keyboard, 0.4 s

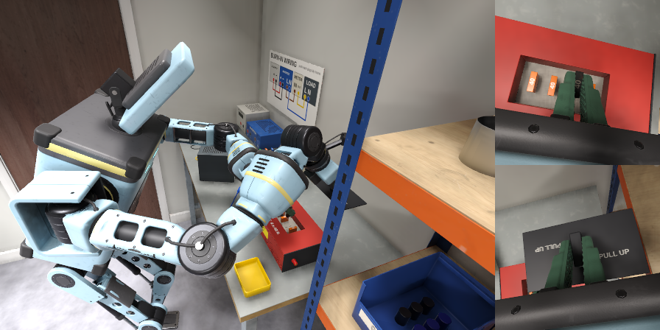R 253 418 584, 61 76 24, 35 1 -94, 13. L 160 611 695, 60 77 23, 36 0 -93, 8. Base. Camera 746, 1 52 85, 100 -2 0

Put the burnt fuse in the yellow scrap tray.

R> x13 L> a22 r14 s23 e11 x8
